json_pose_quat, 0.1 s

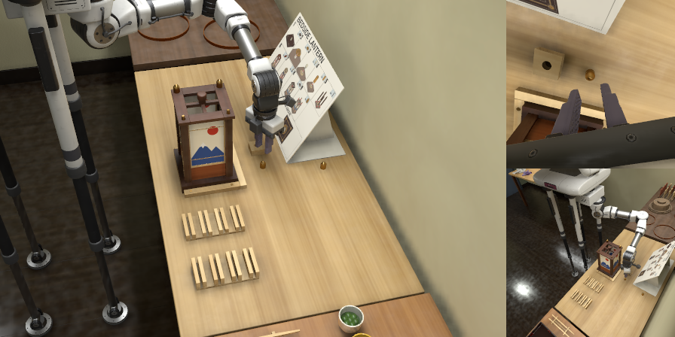R 661 -237 87, 0 -1 -100, 51 -86 1, 28. Base. Camera 294 -1493 1275, 18 69 -70, 97 -24 2
{"arm": {"position": [0.661, -0.237, 0.087], "rotation": [0.004, 0.965, 0.262, 0.001], "gripper": 0.028}, "base": [0.000, 0.000, 0.000]}

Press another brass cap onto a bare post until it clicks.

{"arm": {"position": [0.660, -0.237, 0.064], "rotation": [0.007, 0.965, 0.262, 0.001]}}
